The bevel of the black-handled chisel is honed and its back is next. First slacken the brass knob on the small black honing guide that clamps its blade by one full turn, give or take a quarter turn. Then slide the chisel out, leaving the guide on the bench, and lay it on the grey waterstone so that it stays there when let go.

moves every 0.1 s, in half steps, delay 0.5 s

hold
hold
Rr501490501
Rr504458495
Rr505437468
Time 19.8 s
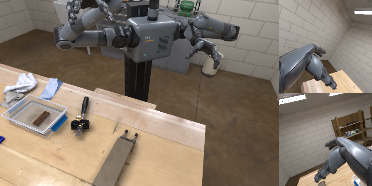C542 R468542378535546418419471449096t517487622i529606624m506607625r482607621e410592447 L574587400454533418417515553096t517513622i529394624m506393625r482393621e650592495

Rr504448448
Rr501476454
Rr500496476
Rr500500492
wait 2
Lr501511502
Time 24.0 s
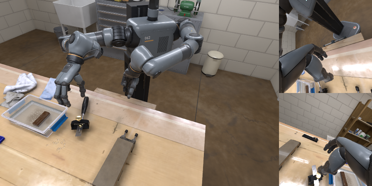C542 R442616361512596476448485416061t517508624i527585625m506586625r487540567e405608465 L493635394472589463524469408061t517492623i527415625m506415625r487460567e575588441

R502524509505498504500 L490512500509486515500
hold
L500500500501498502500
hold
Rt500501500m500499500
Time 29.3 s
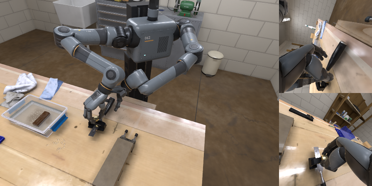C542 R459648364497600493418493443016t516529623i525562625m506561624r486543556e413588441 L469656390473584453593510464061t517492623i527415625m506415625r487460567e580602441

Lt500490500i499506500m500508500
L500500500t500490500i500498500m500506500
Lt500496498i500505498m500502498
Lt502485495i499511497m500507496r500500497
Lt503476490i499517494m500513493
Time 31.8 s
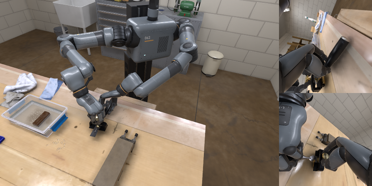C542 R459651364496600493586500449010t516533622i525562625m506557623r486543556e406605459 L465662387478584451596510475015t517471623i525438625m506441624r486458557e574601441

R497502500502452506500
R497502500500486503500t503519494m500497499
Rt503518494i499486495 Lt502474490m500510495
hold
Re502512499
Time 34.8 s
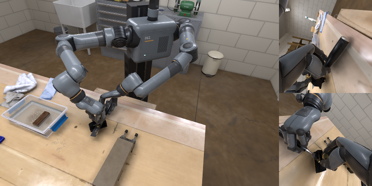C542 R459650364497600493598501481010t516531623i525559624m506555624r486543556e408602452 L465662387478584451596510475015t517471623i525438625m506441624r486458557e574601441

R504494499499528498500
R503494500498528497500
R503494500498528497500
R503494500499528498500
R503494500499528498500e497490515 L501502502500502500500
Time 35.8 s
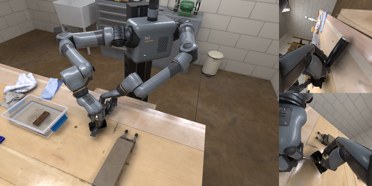C542 R459650364497600493580498440010t517532623i525560625m506556624r486543556e405603461 L465662387478584451596511475015t517471623i525438625m506441623r486458557e574601441

hold
hold
Rt505516495i499489496m500499500
R500498500t502507498i500495498 Lt503471489m500509497
R498498501t500499500i500501500m500501500
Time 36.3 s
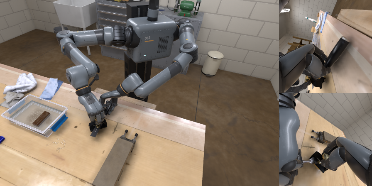C542 R460650363497600493567496425009t516531623i525559624m506555623r486543556e405602464 L466662387478584451596511475015t517471623i525438625m506441623r486458557e574602441

R498496501
R498494504t500499500i500502500m500503500
R498492504500502500500t500499500i500502500m500502500
R500492503500516500500t501498500i500503500m500503500e501512504 Lt502472490
R501490502499534498500t501492500i501510500m500513500r500498504e501530512
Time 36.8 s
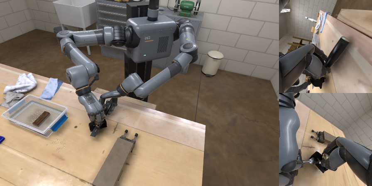C542 R460650364497600493566496425010t516530623i525559624m506555623r486543556e405602464 L465662387478584451596511475015t517471623i525438625m506441624r486458557e574602441

R501494502499562496500t502488499i501515499m500516499r500497506e506552511
R500500503500586493500t501489500i501510500m500516500r500498507
R500502500498598494500t501496500i500504500m500506500r500499506
R500502500498600494500t500502500m500500501r500500505 Lt504474490
R500502500498602494500t500504500i500499500
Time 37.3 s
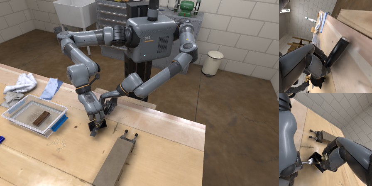C542 R459649364497600493559496420021t516525624i525564625m506561624r486543556e405603465 L465662388478584451596511474015t517471623i525438625m506441624r486458557e574601441

R499502498498594494500
R499500498499558498500
Lt505473490
hold
hold
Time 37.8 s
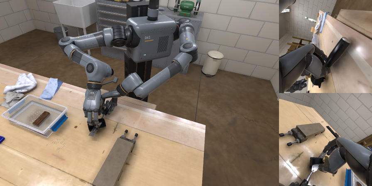C542 R459648364498600493479493403042t517517623i526575625m506575624r487540566e406611463 L465662388478584451596510474015t516471623i525438625m506440625r486458557e574601441

hold
hold
R498500501
R497500500
hold
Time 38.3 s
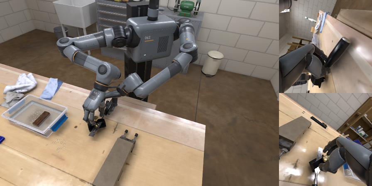C542 R459648364498600493446493416040t517518623i526575625m506574625r487540567e408607452 L465662387478584451596510474015t516471623i525438625m506440625r486458557e574601441

hold
hold
R494500502497500492500t500505500i499495500m500494500
R488500501496500488500t500510500i499489500m500489500
R488500501498500491500t500511500i499488500m500488500
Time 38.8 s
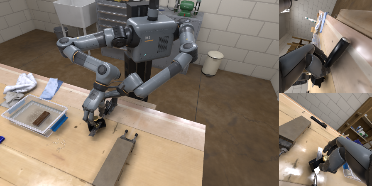C542 R459648364497600493446493416040t517518623i526575625m506574625r487540567e408607453 L465662387478584451596510474015t516471623i525438625m506440625r486458557e574601441

Rt500511500i499488500m500488500
Rt500498500i499494500m500494500
Rt500500499i500499499m500499499
Rt501512497i500495498m500495497r500500499
Rt502525492i499491496m500490495r500500497
Rt503531489i499487496m500487494
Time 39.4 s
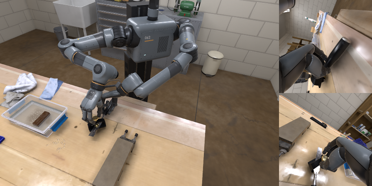C542 R457648364503600492446495416023t517526624i525566625m506565625r487540567e408611457 L465662387478584451596510474015t516471623i525438625m506440625r486458557e574601441

Ri499487495r500500497
R500500500500496500500t502529489i499486495m500486493r500500497
R500500500498486501500r500500497 Lt506472490
R500502500497464502500r500500497e494508535
R500502500496428505500
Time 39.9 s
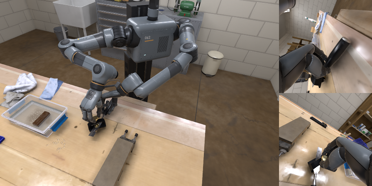C542 R457648364504600492446495416017t518527623i525561624m506561624r487540566e408611457 L465662387478584451596510474015t516471623i525438625m506440625r486458557e574601441

R500502500496404508500m500486494r500501497
R500502500496398508500
R499500498496412508500e493478523
R498500497497450502500r500501498
hold
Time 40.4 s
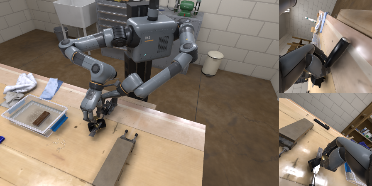C542 R457649364504600491458493409016t518528623i525561624m506561624r487540561e407612460 L465662387478584451596510474015t516471623i525438625m506440625r486458557e574601441

R499500498
hold
R499500498
hold
hold
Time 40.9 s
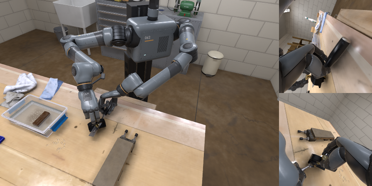C542 R458649364504600491534490406016t517528623i525561624m506560624r487541557e405611470 L465662387478584451596510474015t516471623i525438625m506440625r486458557e574602441

hold
hold
R500500500500484503500
R501500502498464504500
R501502502499438506500
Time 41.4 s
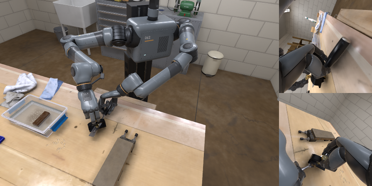C542 R458649364504600491534490406016t517528623i525561624m506560624r487542556e405611470 L465662387478584451596510474015t516471623i525438625m506440625r486458557e574602441

R501502502499416508500
R500500500497404510500
R500500500496394508500
R500500500496392508500
R500500500497390510500
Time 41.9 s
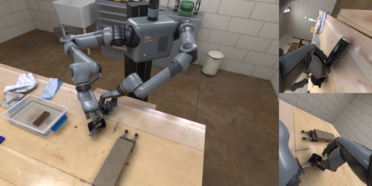C542 R458649364504600491546490412016t517528623i525561624m506560624r487542556e405610470 L465662387478584451596510474015t517471623i525438625m506440625r486458557e574602441

R500500500497390510500
R498500501497392510500
R498498501499424508500
R498498501501468504500
hold
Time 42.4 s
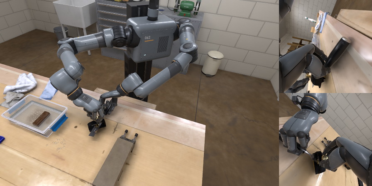C542 R458649365503599491598495483016t517528623i525561624m506561624r487542556e408608455 L465662387478584451596510474015t517471623i525438625m506440625r486458557e574601441

R498500501500500500500
hold
Rt502527491r500501500
R500498500t501513496i499493498m500493497
Rt501500500i500501500m500499500r500499500
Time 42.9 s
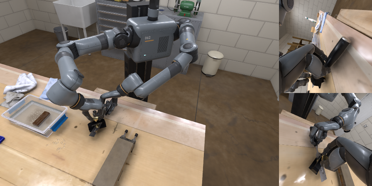C542 R458649365504600491583502556016t517528623i525561624m506561625r487542556e415603436 L465662387478584451596511474015t517471623i525438625m506440625r486458557e574601441

R500498500500502500500t500499500m500501500r500499500
R500498500500506500500t500499500i500502500m500501500
R501498502502516499500t500499500i500502500m500502500e493492513
R501498502500528497500t500497500i500503500m500503500
R501500502502554496500t500494500i501507500m500509499r500499504
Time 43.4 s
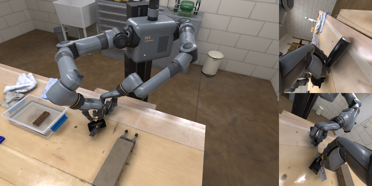C542 R458649365504600491583502556016t517528623i525561624m506561625r486543556e415604436 L465662387478584451596510474015t517471623i525438625m506440624r486458557e574601441

R503502500504584492500m500507499r500498506
R503500500504602489500t500499500r500498506
R503498500503606490500i500502500r500499506
R502498499503604490500r500500505e479508584
R502500499504600492500
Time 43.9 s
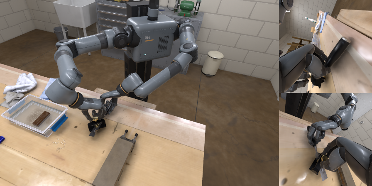C542 R458648365504600491589501545023t517525623i525564625m506564625r487542556e413602439 L465662387478584451596510474015t517471623i525438625m506440624r486458557e574601441

R502502499504596492500e493508556
R504500499503594490500e500538546
R504498499501594492500
R503500498501596492500
R500502497502598493500
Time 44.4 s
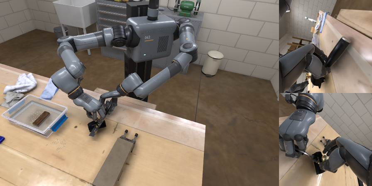C542 R458648365503600492590493456032t517522623i526571625m506571624r487539565e406607461 L465662387478584451596510474015t517471623i525438625m506440624r486458557e574601441

R500500497504602492500
R500500497504604492500
R500502497505606494500
R498500497505608494500
R496498498505602494500e528450402
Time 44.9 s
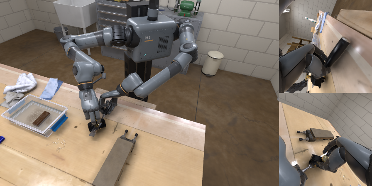C542 R458648365504600492520491402032t517522623i526571625m506571624r487540567e405611470 L465662388478584451596510474015t517471623i525438625m506440625r486458557e574601441

R497498500505594496500e533412412 Le501502502
R494496502503570498500e529406440
R493494500502534499500
Lt506473491i498519493
L500500500
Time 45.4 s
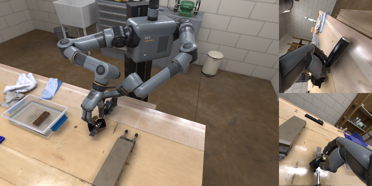C542 R458649364505599491428498431032t517522623i526571625m506571624r487540567e409608450 L465662388478584451596510474015t517471623i525438625m506440625r486458557e574601441

R498500501501500502500
hold
hold
Rt500505500i500495500m500496500 Lt505475491i499518493m500509496
R499500498t500510500i499489500m500490500e500486503
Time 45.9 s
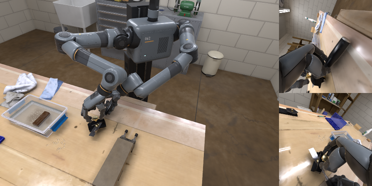C542 R458648364504599491403502475032t517522623i526571625m506571624r487540567e414593437 L465662388478584451596510474015t517471623i525438625m506440624r486458557e574602441

Rt500512500i499488500m500489500e501480502 Lt505476491i499517493
R500498500t500502500i500499500m500501500
Rt501510497i500499498m500501498r500501499
Rt503520492i500493496m500495496r500500497 Lt505474491
Rt504528489i499488495m500489495 Lt506473490i499518493m500510496
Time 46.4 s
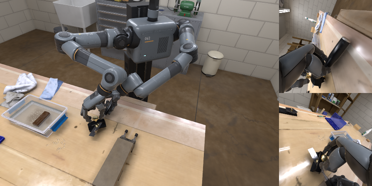C542 R457648364504600491403501475031t517523623i526570625m506570624r487540567e414593437 L465662387478584451596510474016t517471623i525438625m506440624r486458557e574602441

Rt503525490r500500497
Rt503526491i499486496m500488496r500500497
Rr500500497
Rt503526490m500489496r500500497
Rr500500497
